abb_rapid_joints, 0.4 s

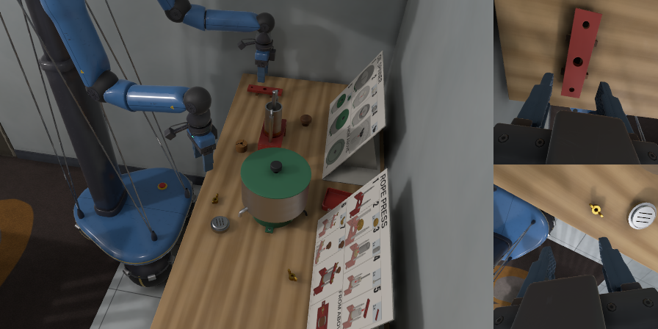R joints 12 5 100 0 -104 -53, 465 -298 153, 0 0 -100, 65 -76 0, 58. L joints 8 19 69 0 -88 -10, 551 284 88, -1 0 -100, -3 -100 0, 56. Torso joints 830. Base. Camera 775 -1198 1083, -14 69 -71, 98 19 0
T_ROB_R: MoveAbsJ [12.5,4.7,99.8,0.1,-104.1,-53.2], vmax, fine, tool0;
T_ROB_R: g_MoveTo 57.7;
T_ROB_L: MoveAbsJ [8.4,18.7,69.5,0.0,-88.1,-10.0], vmax, fine, tool0;
T_ROB_L: g_MoveTo 55.9;
Set_torso [830.2];
Set_base [0.0,0.0,0.0];

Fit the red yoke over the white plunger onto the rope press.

T_ROB_L: MoveAbsJ [8.3,19.1,68.1,-0.1,-87.0,-9.9], vmax, fine, tool0;
Set_base [0.0,-0.2,0.0];
